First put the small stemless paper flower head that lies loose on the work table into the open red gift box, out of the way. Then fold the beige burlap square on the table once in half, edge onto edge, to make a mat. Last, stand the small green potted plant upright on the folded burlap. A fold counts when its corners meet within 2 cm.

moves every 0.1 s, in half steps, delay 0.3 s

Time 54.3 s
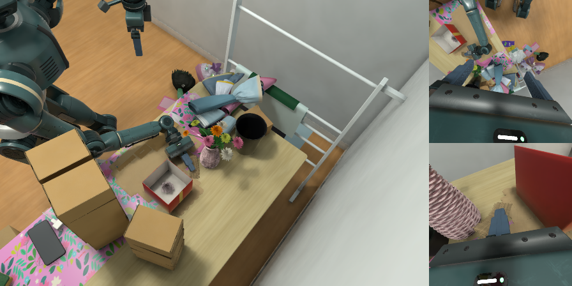C559 R503801392555537425420500440000e410761395 L456691451501600500492500600110e419648516

R498506494499498498500
R500506488497496499500
R500506486497496499500
R500506488497496499500
hold
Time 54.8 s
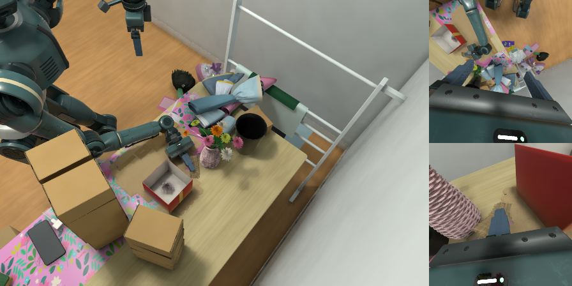C559 R503801392556538426420501440000e410762394 L457691451501600500492500600110e419648516

hold
hold
R482492495e488508482
R467478497
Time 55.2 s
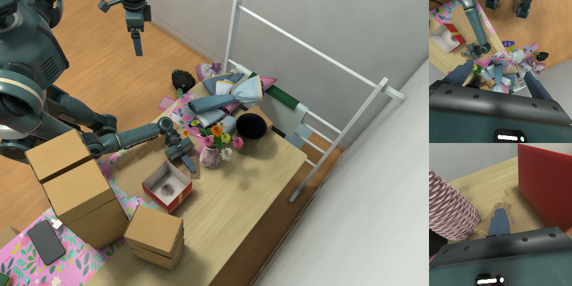C559 R503801391558538427422501438000e409762393 L457691451501600500492500600110e419648516

R450470504
R439470513499498498500
R440484539500490500500
R454496568499482503510e463514502
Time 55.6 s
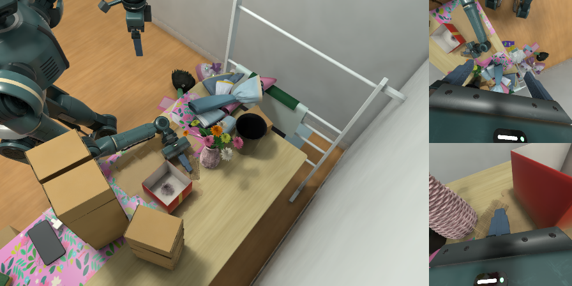C559 R500799390558537427422500438000e406764390 L457691451501600500492500600110e419648516

R485504584499476503500e489504516
R515506586499474503523e510496527
R531508578501476502500e521490529
R538506566500480500521
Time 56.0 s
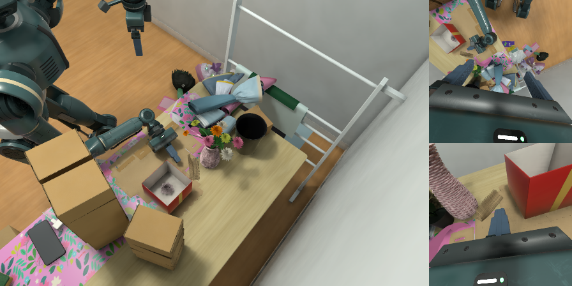C559 R487795401564538433428500431003e396769388 L457691451501600500492500600110e419648516

R543506556500482500500
R545506554500480500519
R545506552500480500500
R541504549500482500511
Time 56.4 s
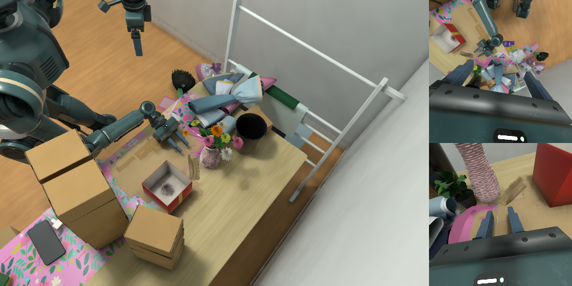C559 R494797416574538444440499420036e400767394 L457691451501600500492500600110e419648516

R535504539502486499500
R525504527503490501500
R513502513
hold
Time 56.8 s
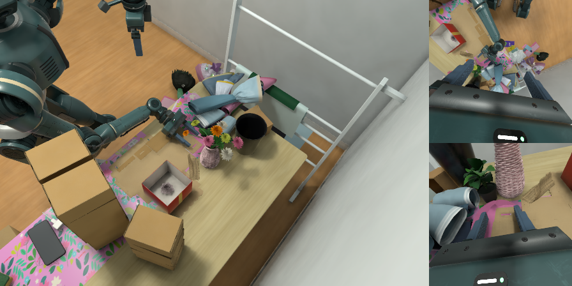C559 R503798427581538454451499413057e406763400 L457691451501600500492500600110e419648516

hold
hold
R515500493499500498500
R532500487
R547500481498500497500e537476502
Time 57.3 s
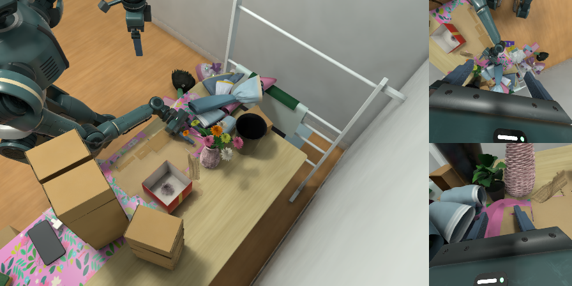C559 R506798429582538457454500411057e408762402 L457691451501600500492500600110e419648516

R554500477500500496500
R550500477
R538500485
R530500490500500500500
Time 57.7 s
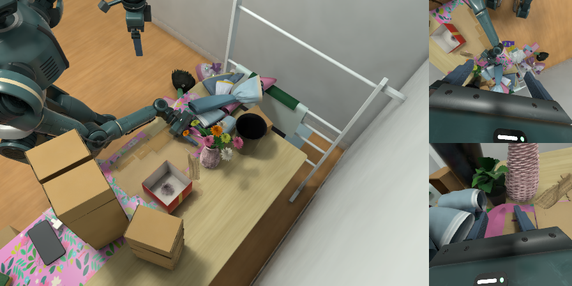C559 R511798427582537457454499411057e412759402 L457691451501600500492500600110e419648516

R527502490
R524502489
R522502490
hold
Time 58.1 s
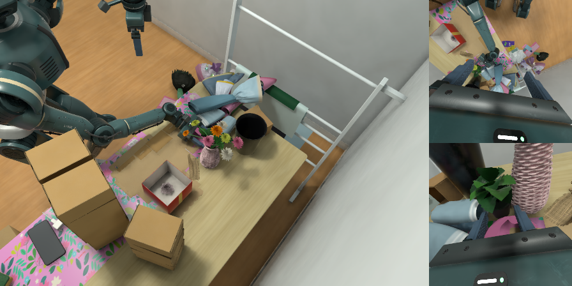C559 R520798424583536457454500411057e418754404 L457691451501600500492500600110e419648516

R505500497
hold
R500500500500500500495
hold
